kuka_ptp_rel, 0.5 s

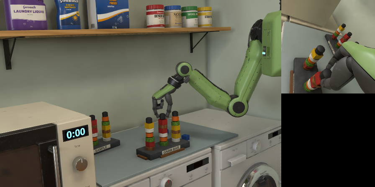R joints 18 -2 116 -97 -4, 531 -138 181, 0 0 -100, 100 6 0, 16, tips 14 25 125, 15 66 125, 7 45 69, -10 42 61. Torso joints 824. Base. Camera 587 1205 508, 3 -99 -17, -100 -2 -5

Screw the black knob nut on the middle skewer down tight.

PTP_REL {A1 -0.02, A2 0.04, A3 -0.04, A4 0.06, A5 0.03}
GRIP(6.5)
SET_thumb({thumb_x -16.9, thumb_y 9.4, thumb_z -0.3})
SET_index({index_x 16.0, index_y -8.4, index_z -0.4})
